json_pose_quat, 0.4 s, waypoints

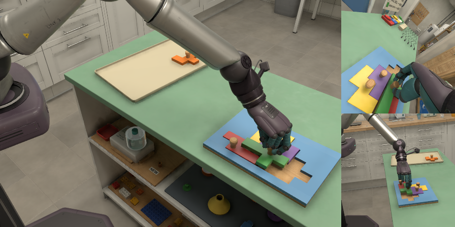R 613 -394 62, 0 -5 -100, 30 -95 4, 14, tips 14 31 124, 23 61 126, 6 59 126, -10 43 56, -22 42 51. Base. Camera 88 -777 676, 39 67 -63, 85 -53 -4
{"arm": {"position": [0.613, -0.394, 0.062], "rotation": [0.023, 0.988, 0.151, -0.003], "gripper": 0.014, "thumb": [0.014, 0.031, 0.124], "index": [0.023, 0.061, 0.126], "middle": [0.006, 0.059, 0.126], "ring": [-0.010, 0.043, 0.056], "little": [-0.022, 0.042, 0.051]}, "base": [0.000, 0.000, 0.000]}

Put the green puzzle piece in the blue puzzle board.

{"arm": {"position": [0.613, -0.393, 0.050], "rotation": [0.024, 0.988, 0.152, -0.003], "gripper": 0.000, "thumb": [0.015, 0.043, 0.120], "index": [0.022, 0.050, 0.123], "middle": [0.006, 0.056, 0.125], "little": [-0.021, 0.041, 0.052]}}
